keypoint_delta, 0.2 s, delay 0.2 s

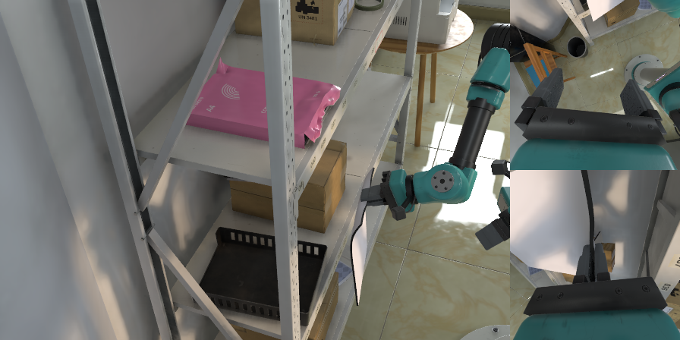R 205 996 1081, -89 38 25, -37 -92 11, 5. L 424 878 838, -46 85 26, 76 22 61, 94. Camera 2133, -4 64 77, 100 7 0

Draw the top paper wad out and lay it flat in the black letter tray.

R500500500498495501502503500 L500500500
